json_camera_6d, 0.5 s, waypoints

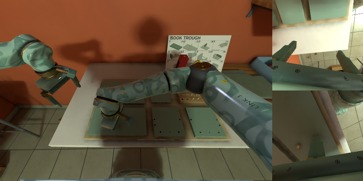R -94 162 495, 0 64 77, -28 74 -62, 0. L -306 17 468, 1 64 77, -35 72 -60, 110. Base. Head 0 50. Camera 555, 0 -64 -77
{"right": {"position": [-0.094, 0.162, 0.495], "rotation": [0.961, 0.213, -0.175, -0.275, 0.737, -0.617], "gripper": 0.000}, "left": {"position": [-0.306, 0.017, 0.468], "rotation": [0.938, 0.262, -0.227, -0.347, 0.722, -0.599], "gripper": 0.110}, "base": [0.000, 0.000, 0.000], "head": [0.003, 0.872]}

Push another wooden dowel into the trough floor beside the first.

{"right": {"position": [-0.094, 0.171, 0.506], "rotation": [0.962, 0.211, -0.174, -0.274, 0.736, -0.619], "gripper": 0.000}, "left": {"position": [-0.306, 0.017, 0.469], "rotation": [0.938, 0.262, -0.227, -0.347, 0.722, -0.599], "gripper": 0.110}, "base": [0.000, 0.000, 0.000], "head": [0.003, 0.872]}
